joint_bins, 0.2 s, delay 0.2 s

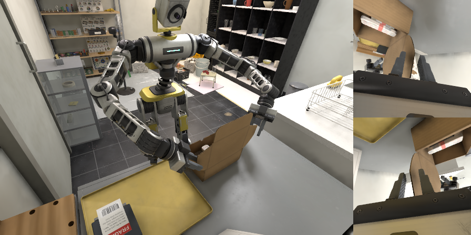R joints 68 36 -74 56 123 -58 -71, 610 -154 952, 22 75 -62, -95 30 2, 30. L joints 54 47 -59 81 101 -49 -46, 576 173 954, 38 -68 -63, 86 50 -2, 30. Torso joints 460. Base. Camera 949 -432 1451, -72 40 -57, 47 88 2

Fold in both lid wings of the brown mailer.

128 139 117 156 110 157 162 17 127 135 117 151 78 146 191 16 129 128 128 128
